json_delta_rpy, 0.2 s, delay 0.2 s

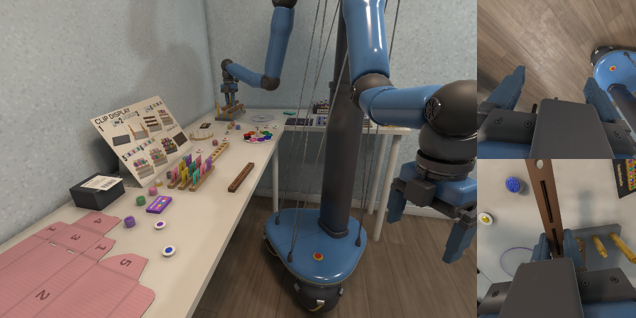R 256 -566 133, 1 1 -100, 74 -67 0, 23. L 307 677 146, 0 0 -100, 0 -100 0, 94. Base. Camera 704 894 473, -28 -86 -43, -94 34 -7

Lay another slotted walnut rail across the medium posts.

{"right": {"position": {"x": -12.4, "y": -43.6, "z": -0.9}, "rotation": {"roll": -0.2, "pitch": -0.1, "yaw": -0.2}, "grip": 0.13}}
